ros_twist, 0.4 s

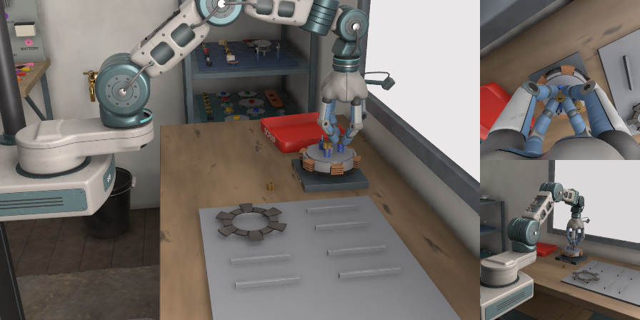R 714 45 108, 0 0 -100, -94 -34 0, 16, tips 0 -17 157, 18 0 157, 0 17 158, -17 0 157. Base. Camera 355 -1121 582, 9 91 -41, 99 -11 -2

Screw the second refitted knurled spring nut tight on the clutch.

twist: {linear: {x: 0.001, y: 0.001, z: 0.007}, angular: {x: 0.00, y: -0.01, z: 2.10}}
gripper: {position: 0.024}
thumb: {thumb_x: 0.000, thumb_y: -0.009, thumb_z: -0.001}
index: {index_x: 0.007, index_y: 0.000, index_z: 0.001}
middle: {middle_x: 0.000, middle_y: 0.013, middle_z: 0.001}
ring: {ring_x: -0.010, ring_y: 0.000, ring_z: -0.001}
cmd_vel: {linear: {x: 0.000, y: 0.000}, angular: {z: 0.000}}
